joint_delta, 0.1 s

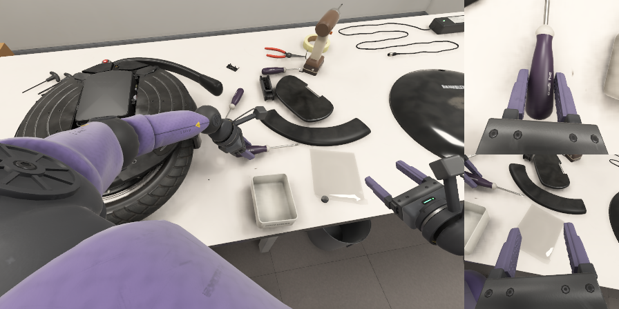R joints 19 39 -31 106 -116 34 -47, 414 -72 197, 61 68 -41, 79 -50 35, 50. L joints 35 42 -54 61 -91 37 -53, 417 216 31, 40 -41 -82, -71 -71 0, 30. Torso joints 421. Camera 92 41 570, 44 32 -84, 58 -82 0

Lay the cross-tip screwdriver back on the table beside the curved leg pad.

R447505561551412527642500 L501478505460513498466471
